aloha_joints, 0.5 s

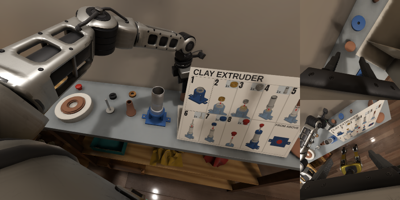R joints 156 9 -129 64 -24 105 -140, 395 -83 538, 0 0 -100, 0 -100 0, 110. L joints 93 13 -113 58 108 -64 -18, 579 73 108, 8 -14 -99, -86 -51 0, 59. Torso joints 454. Base. Head 24 49. Camera 111 32 505, 60 27 -75, 41 -91 0
[1.620, 0.236, -1.968, 1.020, 1.877, -1.115, -0.315, 0.54, 2.730, 0.154, -2.260, 1.125, -0.425, 1.833, -2.442, 1.00, 0.454, 0.000, 0.000, 0.000, 0.426, 0.849]

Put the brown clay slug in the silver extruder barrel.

[1.590, 0.126, -1.984, 0.894, 1.831, -1.067, 0.096, 0.54, 2.730, 0.153, -2.260, 1.124, -0.424, 1.833, -2.442, 1.00, 0.454, 0.000, 0.000, 0.000, 0.426, 0.848]
